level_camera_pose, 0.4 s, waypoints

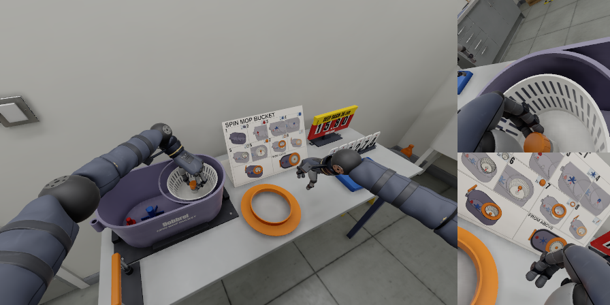R 294 549 478, 0 100 0, -16 0 99, 43, tips 15 17 124, 24 76 126, 6 75 125, -10 40 65, -21 39 59. L -134 551 462, 0 100 0, -93 0 37, 26, tips 15 -26 124, 24 -66 125, 6 -68 125, -10 -43 56, -22 -42 51. Base. Camera 674, 0 65 76, 100 0 0
R573637369500600500484500599043t500500500i500500500m500500500r500500500l500500500 L466638365500600500407500537026t500500500i500500500m500500500r500500500l500500500 B500500500

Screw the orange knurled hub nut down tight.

Rm500499500 L467638366500600500401500515030t501503500i500497500m500497500r500501500
